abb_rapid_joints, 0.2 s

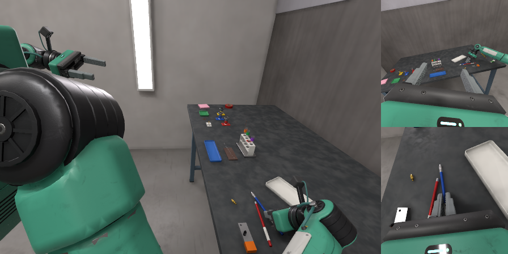R joints -25 26 57 100 -106 84 -61, 321 -649 16, 64 24 -73, 35 -94 0, 7. L joints 45 23 -31 118 -91 59 -39, 513 -30 398, 8 -99 -15, -95 -3 -32, 83. Torso joints 658. Camera -98 -409 517, 89 7 -45, 10 -99 5
T_ROB_R: MoveAbsJ [-24.5,25.9,57.1,99.9,-106.3,84.0,-61.4], vmax, fine, tool0;
T_ROB_R: g_MoveTo 6.8;
T_ROB_L: MoveAbsJ [45.4,22.5,-30.6,118.0,-90.6,59.4,-39.1], vmax, fine, tool0;
T_ROB_L: g_MoveTo 82.9;
Set_torso [658.1];

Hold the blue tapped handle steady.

T_ROB_R: MoveAbsJ [-24.4,25.9,56.7,99.7,-106.7,83.8,-61.4], vmax, fine, tool0;
T_ROB_R: g_MoveTo 0.0;
T_ROB_L: MoveAbsJ [45.6,22.4,-30.7,117.9,-90.6,59.5,-39.0], vmax, fine, tool0;
